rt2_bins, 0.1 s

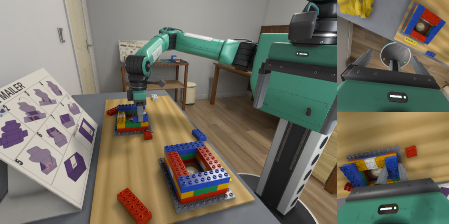R 573 -331 73, 0 0 -100, 31 95 0, 30. L 454 134 259, 0 0 -100, 0 -100 0, 110. Base. Camera 799 264 389, -47 -77 -42, -86 51 3

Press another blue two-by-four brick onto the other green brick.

0 128 128 123 128 128 128 255 128 128 128 128 128 128 0 128 128 128
